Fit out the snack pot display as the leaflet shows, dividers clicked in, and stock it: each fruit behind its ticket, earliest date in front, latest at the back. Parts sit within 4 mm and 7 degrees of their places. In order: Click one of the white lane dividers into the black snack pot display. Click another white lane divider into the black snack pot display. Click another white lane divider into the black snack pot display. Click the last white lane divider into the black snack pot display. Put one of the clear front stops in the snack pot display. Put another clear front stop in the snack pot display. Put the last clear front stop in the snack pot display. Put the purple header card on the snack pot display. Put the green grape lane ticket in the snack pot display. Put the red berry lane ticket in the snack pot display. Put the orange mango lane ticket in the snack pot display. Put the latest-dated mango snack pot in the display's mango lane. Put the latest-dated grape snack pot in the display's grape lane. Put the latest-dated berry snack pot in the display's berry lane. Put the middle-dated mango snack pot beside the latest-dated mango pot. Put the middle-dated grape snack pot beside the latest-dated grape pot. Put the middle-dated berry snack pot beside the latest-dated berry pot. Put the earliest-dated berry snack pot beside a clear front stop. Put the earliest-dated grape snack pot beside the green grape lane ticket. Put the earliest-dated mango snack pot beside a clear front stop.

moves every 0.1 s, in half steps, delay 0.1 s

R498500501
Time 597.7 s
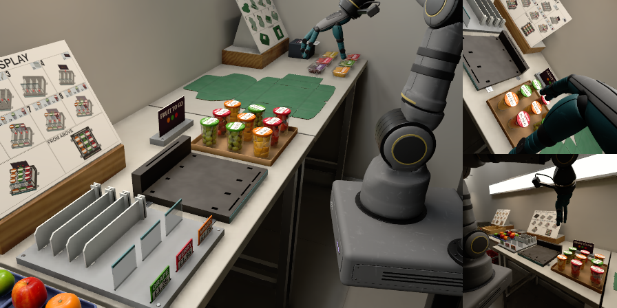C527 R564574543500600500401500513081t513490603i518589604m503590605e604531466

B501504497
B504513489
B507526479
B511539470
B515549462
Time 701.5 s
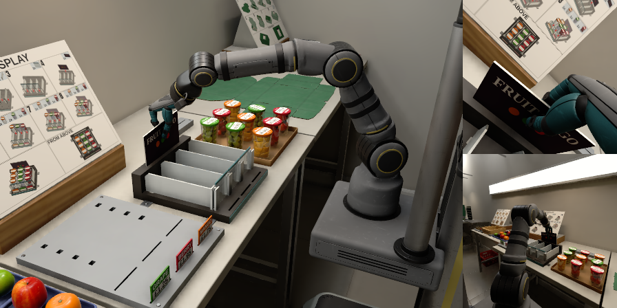C527 R459619516494600502412494547000t513531605i518542606m503544605e565569505

R503512506
R500510503
hold
hold
hold
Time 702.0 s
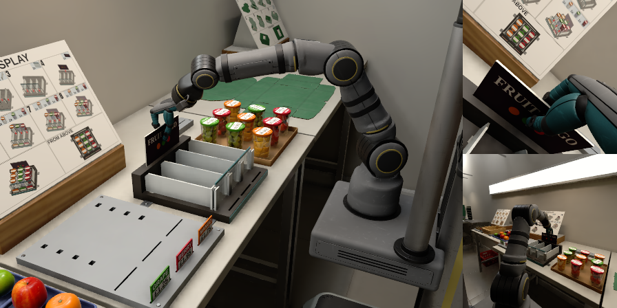C527 R459621517493600499412495548000t513531605i518542606m503544605e565569506

Rt501506498i500497499m500499500
Rt500502500i500499500m500499500
Rt500499500i500501500m500501500
Rt500499500
Rt500498500i500503501m500503500
Rt500498500i500506501m500503500
Rt500495499i500511501m500506500
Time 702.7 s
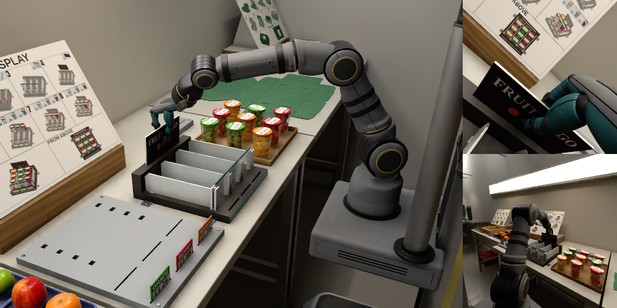C527 R459621517493600499412495548003t512528605i518542605m503546605e565569506

Rt500496499i500512500m500506500
Rt501499499
Ri500506499
Ri500500499
hold
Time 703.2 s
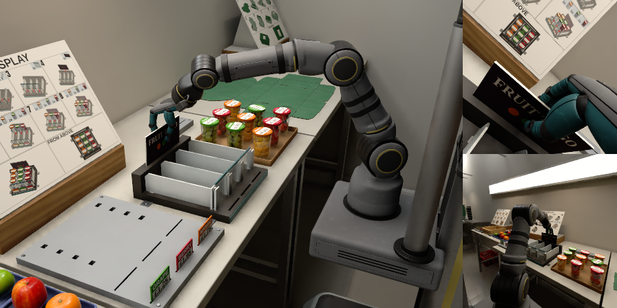C527 R459621517493600499412495548016t513525604i518554606m503552605e565569506

hold
hold
R501464501
R500432503500500503500t500499501i500501500m500502500
R497410514504500510500
R494416525510500518500t500499500
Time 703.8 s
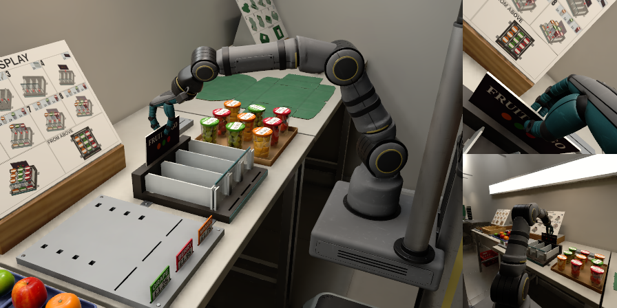C527 R459614517492600499412494548016t513525605i518553606m503554605e566568506

R493440535514502526500
R491466534514502526500
R494488525510502518500
hold
R499498507501500504500
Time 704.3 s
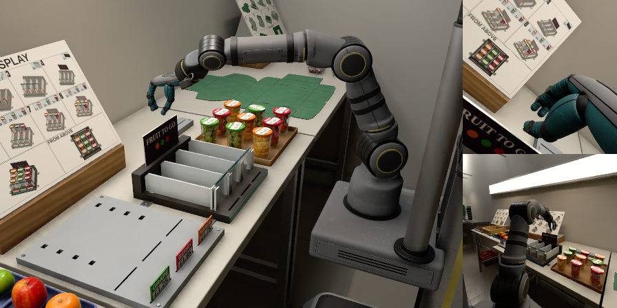C527 R457605523477597508415477547017t513525604i518554606m503555605e570566506

R500500503
hold
hold
hold
B497503500
B493510500
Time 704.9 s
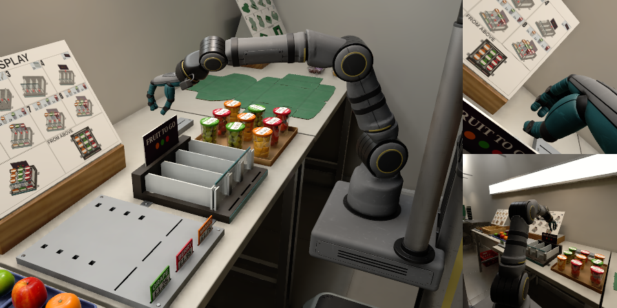C527 R457605524476597508415475547017t513525604i518554606m503555605e570566506

B487518500
R500498497 B481525500
B476531500
B472537500
B468542500
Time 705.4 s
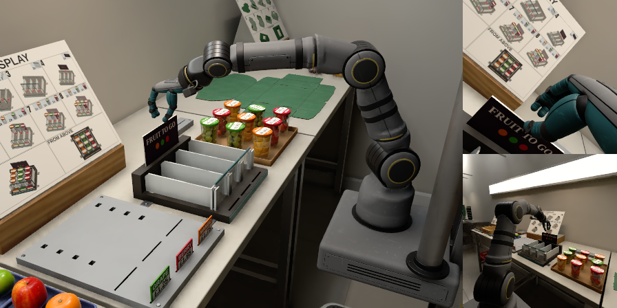C527 R460604509476597508415475547017t513525604i518554606m503555605e573566493

B465547500
B462551500
B460554500
B458555500
B457556500
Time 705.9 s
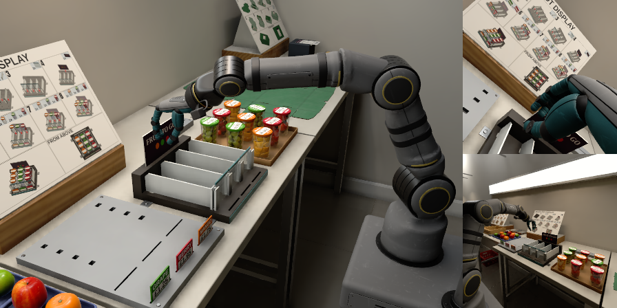C527 R467604476476597508415475547017t513525604i518554606m503555605e580566462

B457556500
B458556500
B460554500
B462551500
B465547500
